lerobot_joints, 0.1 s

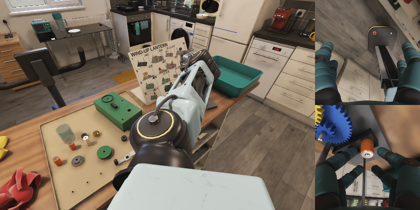R joints 75 114 -119 39 -78 76 -163, -100 -786 66, -43 2 -90, -5 -100 0, 32, tips 19 -24 131, 19 24 131, -19 15 131, -19 -15 131. L joints 126 68 -94 129 -61 104 -26, 328 226 282, 0 0 -100, 0 -100 0, 112, tips 19 66 131, 19 -66 131, -19 -66 131, -19 66 131. Torso joints 736. Base. Head -83 41. Camera 61 -86 564, 9 -75 -66, -99 -12 0
{"right_j1.pos": 75.1, "right_j2.pos": 113.6, "right_j3.pos": -118.7, "right_j4.pos": 39.0, "right_j5.pos": -77.5, "right_j6.pos": 76.0, "right_j7.pos": -162.8, "right_grip.pos": 28, "right_thumb_x.pos": 19.0, "right_thumb_y.pos": -23.9, "right_thumb_z.pos": 130.8, "right_index_x.pos": 18.6, "right_index_y.pos": 24.1, "right_index_z.pos": 131.1, "right_middle_x.pos": -18.6, "right_middle_y.pos": 15.0, "right_middle_z.pos": 130.5, "right_ring_x.pos": -18.6, "right_ring_y.pos": -15.0, "right_ring_z.pos": 130.7, "left_j1.pos": 125.5, "left_j2.pos": 67.9, "left_j3.pos": -94.3, "left_j4.pos": 128.8, "left_j5.pos": -61.1, "left_j6.pos": 103.5, "left_j7.pos": -26.0, "left_grip.pos": 100, "left_thumb_x.pos": 18.6, "left_thumb_y.pos": 66.1, "left_thumb_z.pos": 131.0, "left_index_x.pos": 18.6, "left_index_y.pos": -66.1, "left_index_z.pos": 131.0, "left_middle_x.pos": -18.6, "left_middle_y.pos": -66.1, "left_middle_z.pos": 131.0, "left_ring_x.pos": -18.6, "left_ring_y.pos": 66.1, "left_ring_z.pos": 131.0, "t1.pos": 735.7, "forward.pos": 0.0, "left.pos": 0.0, "turn_left.pos": 0.0, "pan.pos": -83.0, "tilt.pos": 41.2}

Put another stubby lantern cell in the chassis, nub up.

{"right_j1.pos": 74.7, "right_j2.pos": 113.8, "right_j3.pos": -118.3, "right_j4.pos": 39.4, "right_j5.pos": -77.6, "right_j6.pos": 76.0, "right_j7.pos": -162.7, "right_grip.pos": 29, "right_thumb_x.pos": 19.0, "right_thumb_y.pos": -24.3, "right_thumb_z.pos": 130.8, "right_index_x.pos": 18.6, "right_index_y.pos": 24.3, "right_index_z.pos": 131.1, "right_middle_x.pos": -18.6, "right_middle_y.pos": 24.2, "right_middle_z.pos": 130.5, "right_ring_x.pos": -18.6, "right_ring_y.pos": -24.0, "right_ring_z.pos": 130.6, "left_j1.pos": 125.5, "left_j2.pos": 68.0, "left_j3.pos": -94.3, "left_j4.pos": 128.8, "left_j5.pos": -61.2, "left_j6.pos": 103.5, "left_j7.pos": -26.1, "left_grip.pos": 100, "left_thumb_x.pos": 18.6, "left_thumb_y.pos": 66.1, "left_thumb_z.pos": 131.0, "left_index_x.pos": 18.6, "left_index_y.pos": -66.1, "left_index_z.pos": 131.0, "left_middle_x.pos": -18.6, "left_middle_y.pos": -66.1, "left_middle_z.pos": 131.0, "left_ring_x.pos": -18.6, "left_ring_y.pos": 66.1, "left_ring_z.pos": 131.0, "t1.pos": 735.8, "forward.pos": -0.2, "left.pos": -0.1, "turn_left.pos": 0.0, "pan.pos": -83.0, "tilt.pos": 41.2}
